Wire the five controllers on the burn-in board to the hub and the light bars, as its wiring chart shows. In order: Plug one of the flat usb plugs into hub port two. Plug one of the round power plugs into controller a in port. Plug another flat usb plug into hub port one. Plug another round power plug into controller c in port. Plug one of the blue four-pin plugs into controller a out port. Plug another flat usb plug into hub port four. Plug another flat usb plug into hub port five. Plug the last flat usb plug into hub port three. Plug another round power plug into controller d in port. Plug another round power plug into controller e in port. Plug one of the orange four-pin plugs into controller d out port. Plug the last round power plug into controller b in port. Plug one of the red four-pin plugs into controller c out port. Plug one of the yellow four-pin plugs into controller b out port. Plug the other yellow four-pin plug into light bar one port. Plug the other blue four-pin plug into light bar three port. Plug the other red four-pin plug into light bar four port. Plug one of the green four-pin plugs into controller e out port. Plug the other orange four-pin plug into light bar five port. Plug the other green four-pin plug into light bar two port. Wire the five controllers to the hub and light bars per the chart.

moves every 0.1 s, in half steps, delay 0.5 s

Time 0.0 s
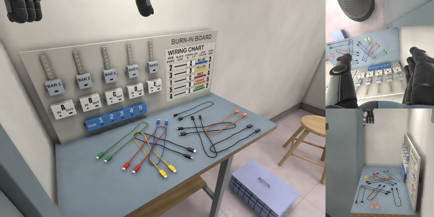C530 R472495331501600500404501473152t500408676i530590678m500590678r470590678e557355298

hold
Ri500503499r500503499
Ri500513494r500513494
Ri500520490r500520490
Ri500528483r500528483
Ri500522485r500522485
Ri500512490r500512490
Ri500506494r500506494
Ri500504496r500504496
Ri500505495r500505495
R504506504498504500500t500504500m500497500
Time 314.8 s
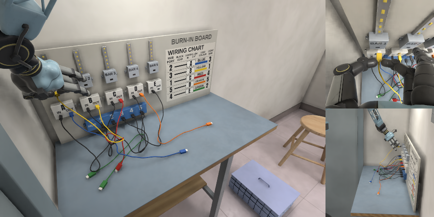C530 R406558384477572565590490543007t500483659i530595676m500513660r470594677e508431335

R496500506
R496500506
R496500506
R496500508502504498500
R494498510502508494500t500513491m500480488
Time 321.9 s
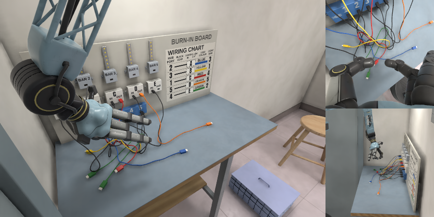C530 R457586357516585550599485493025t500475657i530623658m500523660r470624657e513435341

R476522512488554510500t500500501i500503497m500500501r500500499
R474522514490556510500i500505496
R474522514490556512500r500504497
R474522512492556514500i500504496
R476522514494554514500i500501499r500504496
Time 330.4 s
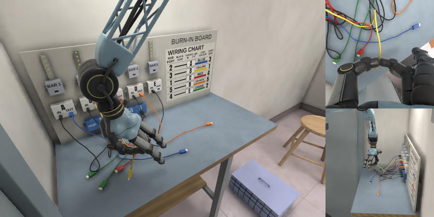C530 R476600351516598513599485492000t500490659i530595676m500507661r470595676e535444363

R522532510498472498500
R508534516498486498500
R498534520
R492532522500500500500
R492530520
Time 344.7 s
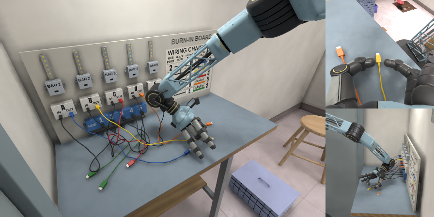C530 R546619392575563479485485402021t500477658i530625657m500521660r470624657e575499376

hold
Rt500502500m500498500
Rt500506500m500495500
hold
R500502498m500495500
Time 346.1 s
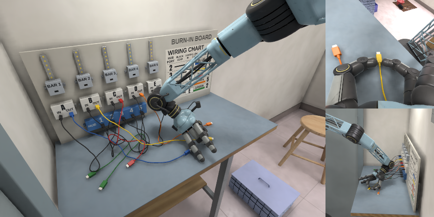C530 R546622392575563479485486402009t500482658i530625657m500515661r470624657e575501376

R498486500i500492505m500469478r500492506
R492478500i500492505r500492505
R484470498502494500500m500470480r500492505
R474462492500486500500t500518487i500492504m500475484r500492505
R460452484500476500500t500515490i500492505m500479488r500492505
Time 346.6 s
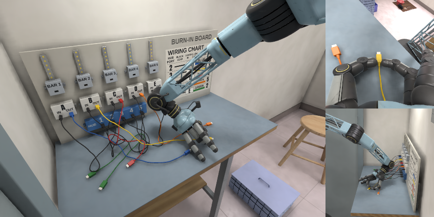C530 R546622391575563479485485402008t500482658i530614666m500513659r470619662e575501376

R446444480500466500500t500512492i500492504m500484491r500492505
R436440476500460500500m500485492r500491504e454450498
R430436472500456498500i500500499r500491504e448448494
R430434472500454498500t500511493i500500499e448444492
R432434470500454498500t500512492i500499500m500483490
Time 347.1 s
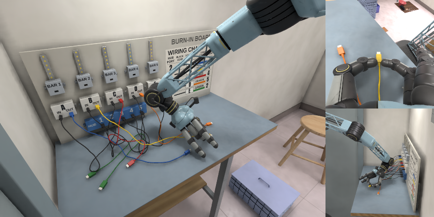C530 R543615391576563483490485402008t500482659i530603673m500513660r470607670e574495377

R432434472500454500500t500511493i500497501m500485492r500499501
R430436472500454500500i500498501
R424440476500454500500t500512492i500499500m500483490r500501500e426418474
R420444478500456498500m500484490e424422466
R410450484500458500500t500513491m500482489
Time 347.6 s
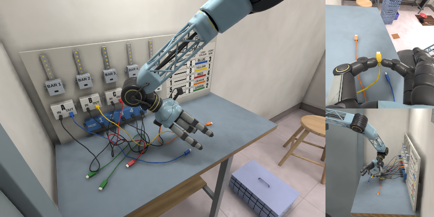C530 R526599385577563512527486405008t500482658i530596676m500513660r470594676e562481376

R406460490500460502500t500515490m500478486
R400462498500460502500t500517488m500475483
R396466496500460502500t500519487m500472481
R396466498502460502500t500521485m500470478
R398468498500460502500t500522484m500468476e464474472
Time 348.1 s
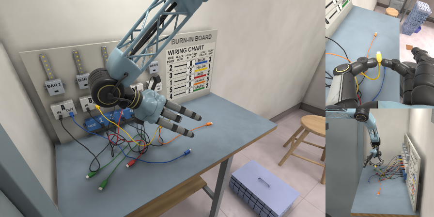C530 R506582379565563543564486425008t500482658i530594676m500513660r470594677e545462370

R396466500500458504500e470478476
R396466500500458504500
R398466498500460504500
R398466500500460502500
R396468500500458502500
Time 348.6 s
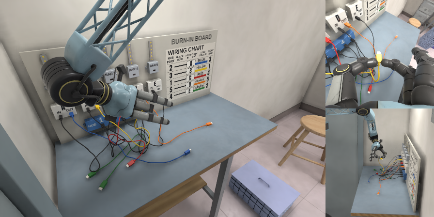C530 R479573378544563564588486454007t500483658i530594676m500513660r470594676e531453362

R396468502500458504500
R398466502498458504500
R400466504498460504500e496486494
R402470504498462504500
R408478506498464504500
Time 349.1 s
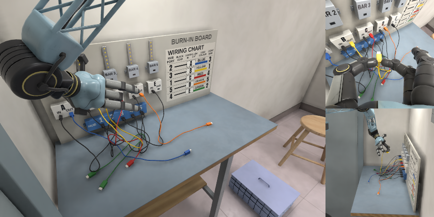C530 R450564377517564575599487489007t500483658i530594676m500513660r470594676e523446355

R424490512498470502500
R442504518500478502500
R462516524500488502500
R476524524498494502500
R488522520
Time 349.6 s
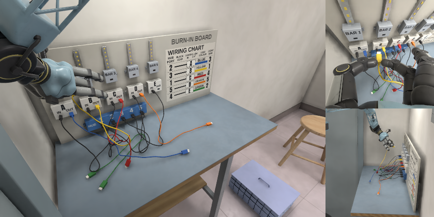C530 R422555378488565575596489525007t500483659i530594676m500513660r470594676e520442351

R494514516
R496506510t500521484m500470479r500499500
Rt500518487i500496502m500475484r500496501
Rt500515489i500493503m500480488r500493503
R502500500t500512492m500485492r500495502
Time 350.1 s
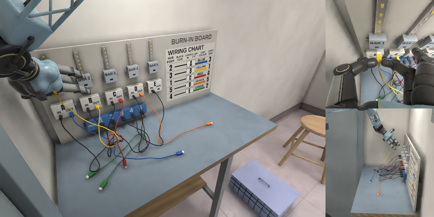C530 R407556381476565572591489540007t500483659i530594676m500513660r470594676e517446349

Ri500499500m500486492r500499500
Ri500503499r500503499
hold
Rt500511492i500504499r500504499
hold
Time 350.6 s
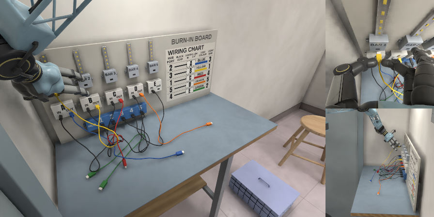C530 R406559384475566571591490541007t500483658i530591677m500513660r470591678e517448349

hold
hold
hold
hold
hold
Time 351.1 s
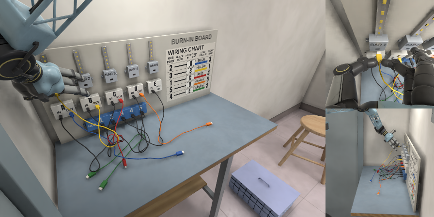C530 R406559384475566571591490541007t500483658i530591678m500513661r470592678e517448349

R498500504496498506500
R496500508490496510500
R496498510492496508500t500512492i500501499m500483490r500501499
R496498508
R494500504t500511493m500485491
R496500506
R498500508502502498500
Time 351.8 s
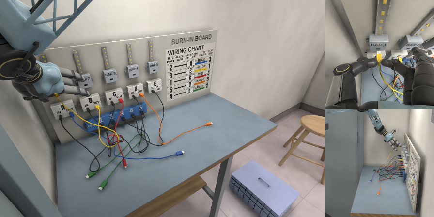C530 R405559384474566570591492542007t500483658i530594677m500514661r470594677e518448350

R496498506502504496500
R496498506502504496500t500513492m500481489
Rt500515490m500477486
Rt500517489m500474483
Rt500518487m500471480
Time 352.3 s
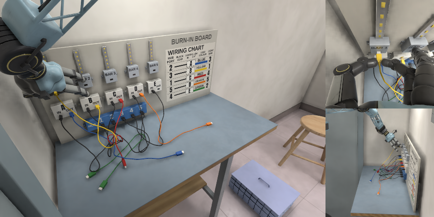C530 R404559386470567568590496543007t500483658i530594676m500514661r470594676e520448352

Rt500520486m500469477
Rt500521485m500467476
hold
hold
R502500506
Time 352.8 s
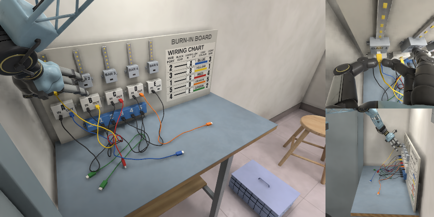C530 R404559386473567569591494542008t500483657i530594676m500514661r470594676e518449350

R504500502
hold
R502500502t500520486i500499501m500469477r500499500
R502502504t500517488i500496502m500473481r500496502
R500502506t500514491i500492503m500478486r500493503
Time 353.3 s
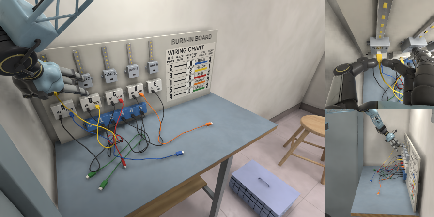C530 R404559386473567569591494542008t500483657i530594676m500514661r470594676e518449351

R498500506t500511493i500494502m500482489r500495502
R498500508t500513491i500499500m500479486r500499500
Rt500515490i500504499m500476484r500503499
Rt500517488i500505498m500473480r500505498
Rt500519487m500470477
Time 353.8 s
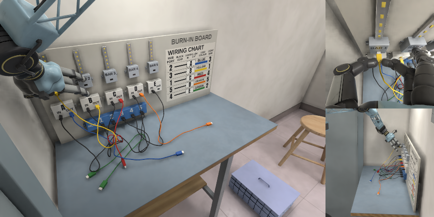C530 R404559386473567569591494542007t500484658i530594676m500514661r470594676e518449351

R498500506t500521485i500502499m500467474r500503499
Ri500502499
hold
hold
R498500506
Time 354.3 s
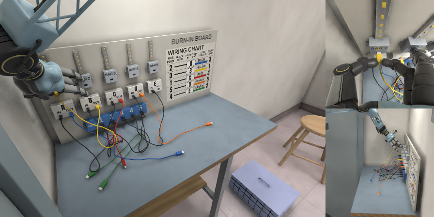C530 R404559386473567569591494542007t500483657i530592678m500514661r470591677e518449351

R498500508
R496500508
hold
hold
R498500508
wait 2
R498498512
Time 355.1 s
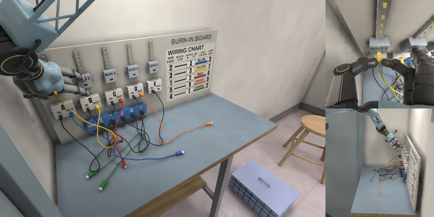C530 R403559386473567569591494541007t500484658i530594676m500514661r470594676e518449350

R498498516
R496498518500502500500
R496498518500504502500
R494498520500506502500
R496500518500506504500
R498500514498506504500
R498500514498506504500
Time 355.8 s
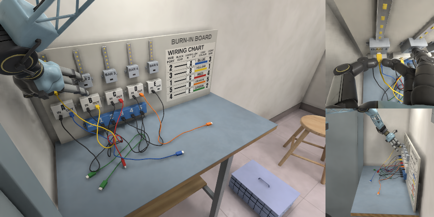C530 R403559387473568569591494542007t500484657i530594676m500514661r470594676e518449351

hold
Rt500520487m500466473
hold
hold
R500500508
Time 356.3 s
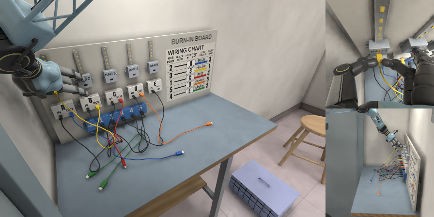C530 R403559388475568569593496538007t500484657i530595676m500514661r470594676e517450350

R500500500t500515491m500473481
Rt500506497m500490495
Rt500499500m500499500
Rm500501500
Rt500499500
Rt500498500m500502500
Rt500496500m500504500
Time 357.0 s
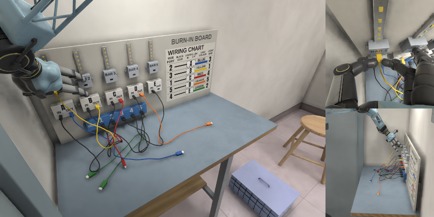C530 R403559388475568569593497536007t500484657i530595676m500514661r470594676e517450350

R502500498m500505500
Rt500498500i500507497r500507497
Ri500516492m500501499r500517491
R500498498i500517491m500500499r500517491
R504492494t500496501i500516490m500503499r500516490
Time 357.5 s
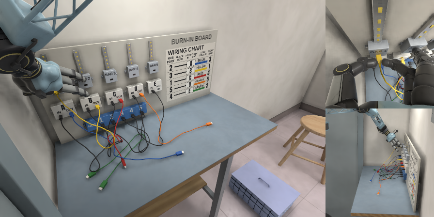C530 R403559388475568569593497536009t500483657i530595676m500515661r470594676e517450350

R508484488500496500500i500514489r500514490
R516474482i500512491r500510492e520476512
R528470474500496500500t500498500i500508493r500508493
R544480468498500498500m500501500
R560494466498508496500i500502498r500503497
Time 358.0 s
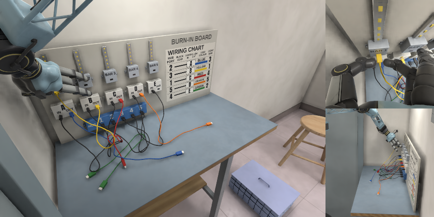C530 R403559388475568569593497536016t500479657i530608670m500519661r470608670e517450350

R582514464496518494500
R594528464494524494500
R602536464494526492500
R606540464494528492500
R608542462494530492500e516514516
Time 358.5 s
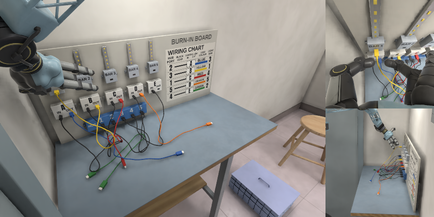C530 R409553382474568568592497538023t500476658i530623658m500522660r470623658e522443353

R608542464494530492500
R608542464492530492500
R606542464492530494500
R602540466492528494500
R594538470492526494500
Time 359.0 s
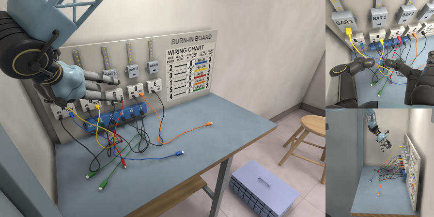C530 R434560372491572569598494520024t500476658i530625657m500523660r470624657e527440356

R576530474494522494500e518524516
R556522482496516496500
R532514488496510496500
R516506494498506498500
hold
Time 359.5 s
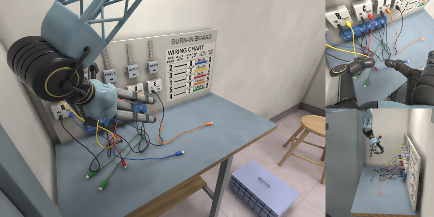C530 R463571363511576564599490495024t500476658i530625657m500523660r470624657e533444361

hold
hold
R502504502500510500500
R502508504500520500500
R504512508500532500500
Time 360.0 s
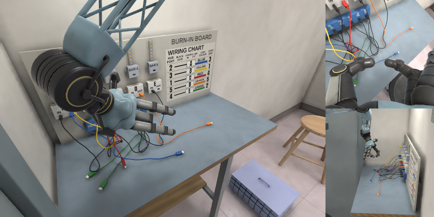C530 R476576358521578559598487483024t500476658i530625657m500523660r470624657e536447364

R506514510500542500500
R508518510498550500500
R510520512498556500500
R510520514500558500500e500550504
R510518514500558498500e502552504
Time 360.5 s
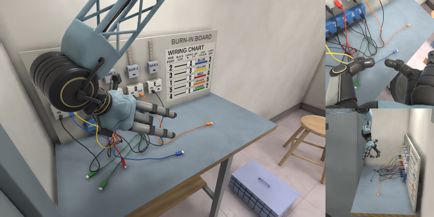C530 R477577359527578557595487473024t500476658i530625657m500523660r470624657e536449364

R510518514500554498500
R510518512500550500500
R508514510500540500500
R508510508500528500500
R504506504500516500500
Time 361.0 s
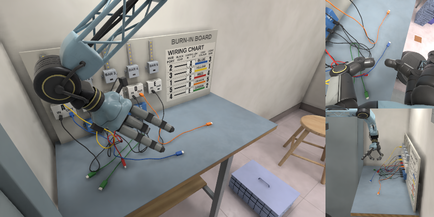C530 R479582362551578537571487431024t500476658i530625657m500523660r470624657e534460364

R502502502500508500500
hold
hold
hold
R514514504500504498500t500501500m500498499
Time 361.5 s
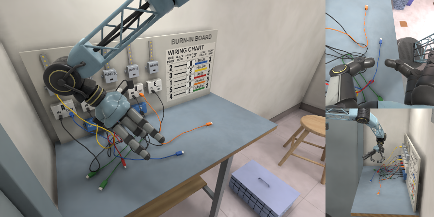C530 R481586364561578515540486409024t500476658i530625657m500523660r470624657e536469365

R530532508502508494500t500503499i500497503m500495498r500497503
R550554514504514488500t500501500i500500501m500498499r500500501
R562566520504520484500t500503499i500496503m500495498r500497503
R572576522504524482500t500500501i500501499m500501501r500501499
R572576522504522482500i500502498
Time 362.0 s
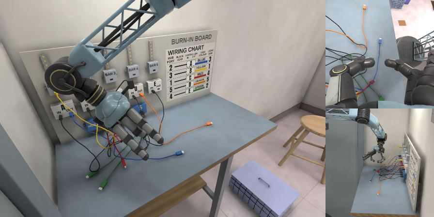C530 R482586364562578514538486409024t500476658i530625657m500523660r470624657e536470365

R562564518502518486500i500503497e512562496
R544546514502514490500i500505496r500504496e516550498
R526526508502508494500e508530498
R512512502
R502502502
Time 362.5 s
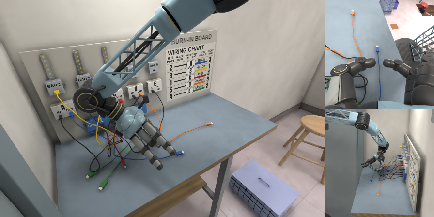C530 R497603369573568505520485403018t500478658i530620661m500519659r470622660e538482365

hold
hold
hold
R508508498500496500500
R516518498500492500500
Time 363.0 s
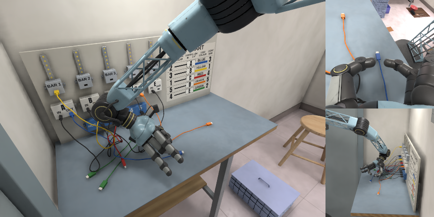C530 R506611371577563499510485402020t500477658i530623658m500520660r470622659e540493364

R522530496500488500500
R522534496500486500500
R518532496500490500500
R512524498500494500500r500504496
R508518500
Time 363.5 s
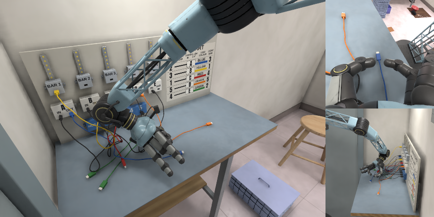C530 R506612371577563500512485402020t500477658i530623658m500520660r470622659e540493364

R504514500
R502510500
hold
Rr500502498
Rt500499500
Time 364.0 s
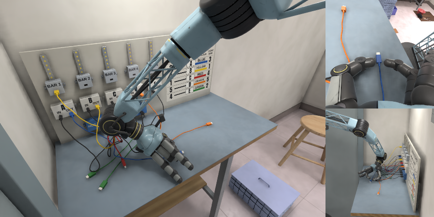C530 R511620371577563507521485403020t500477658i530623658m500520660r470622659e541496364

Rr500503497
hold
Rt500501500i500501499m500499500
Rt500505500m500495500
Rr500503497
Rm500495500
Rt500504500i500502498m500495500
Rm500495500
Rt500499500m500499500
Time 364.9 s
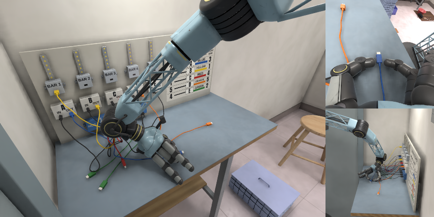C530 R512622371577563507521485403019t500477658i530623658m500520660r470622660e541497364

Rt500501498i500501499m500495497r500502498
Rt500503498m500494497r500501499
R500498500i500499500r500500499
R498492500
R496484498r500500499
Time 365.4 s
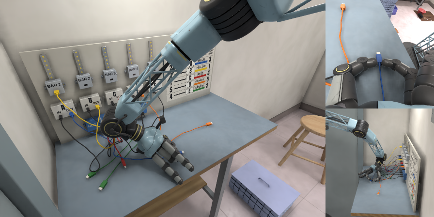C530 R512622371577563507521485403009t500482658i530622659m500514661r470622660e541497364

R494476498502498500500t500504498i500503498m500494497r500502498
R490466496502492500500t500505498i500504497m500493497r500503498
R482454496500484500500i500502498r500502498
R472438494500470498500t500506497i500499501m500492496r500501499
R462426494500458498500i500497502m500490495r500498501
R456418490500450500500t500507497i500495504r500494504
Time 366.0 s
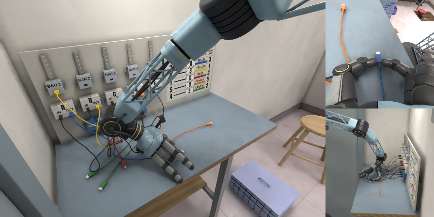C530 R511621370577563507521485403008t500482658i530617664m500513660r470618663e541496364

R456414492500448500500t500507496i500496503m500489494r500493505e478418496
R454412494500446498500t500508496i500495503m500488494r500492505
R454414500500446498500i500497502m500487493r500493504
R450418512500446500500t500509495i500496502r500495503
R446426526500446502500i500496503m500486492
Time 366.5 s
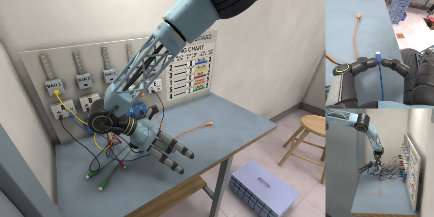C530 R505607370574563524541485410008t500482658i530618663m500513660r470617663e537483364

R440432542500446502500t500510494i500496502
R436438554500446502500m500485491r500501499
R436442564500444502500t500511494i500499500m500484491r500502499
R436442568500444504500t500511493i500501499m500483490
R434442570498444504500t500512493r500502499e544434510
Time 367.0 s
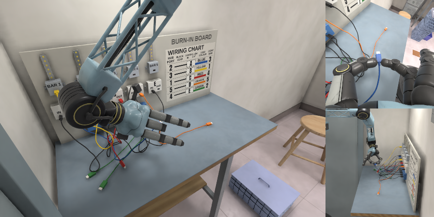C530 R492584370553563557580485442008t500482658i530611668m500513660r470607670e532459362

R434444570498444504500m500482489e554440514
R438448568498446504500e556446514
R442454566498450504500t500513492i500499501m500481488r500499500e554456514
R448470562498460504500
R458490554498470504500t500514491m500480487r500498501
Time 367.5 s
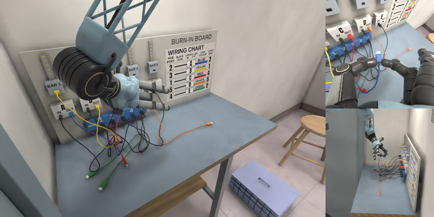C530 R474567385517564575598487488008t500482658i530607670m500513660r470608670e536438362

R470510544498482502500
R480520534t500515490i500498501m500478486
R488520524500498502500r500498501
R492516516
R496508508t500516490i500498501m500476485r500497502
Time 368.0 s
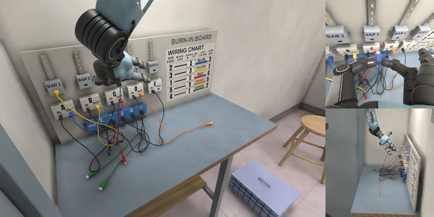C530 R456555402482565574594488533008t500482659i530608669m500513660r470607670e548426365

R498502504t500515490i500494503m500478486r500494503
Rt500512492i500491504m500483490r500493504
Rt500512493i500492504m500484491r500492504
Ri500494503
hold
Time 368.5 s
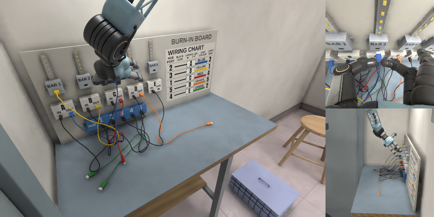C530 R451558410476566571591489541008t500482659i530605671m500513660r470605671e548430366

R500500500
R500502504496498502500
R498502510492496504500
R498500512t500513492m500482489
R498500508t500511492m500484490r500499501
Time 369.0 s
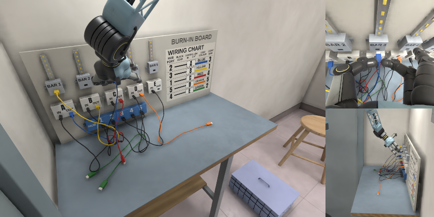C530 R450559411476566571591489541007t500482659i530596675m500513660r470596675e548431366

R496500504
R496500506
R496500508500502496500
R496500508502506494500t500512492m500482489
Rt500514491m500478486
